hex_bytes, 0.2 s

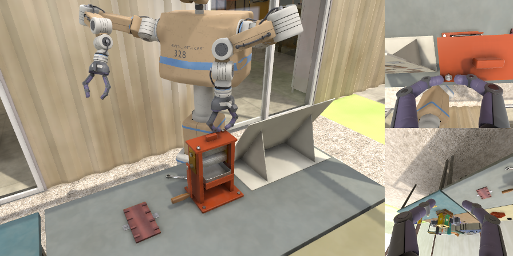R -449 451 1143, -18 84 -50, 97 7 -23, 54, tips 0 -35 146, 0 35 146. L 90 529 919, 0 100 0, -89 0 -45, 18, tips 0 18 130, 0 -17 130. Base. Camera 788, -2 49 87, 100 5 0

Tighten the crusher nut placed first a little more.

80080080080080080091E8008008008008008008067FF83C8047FD80ADB7800800800800800800800800800
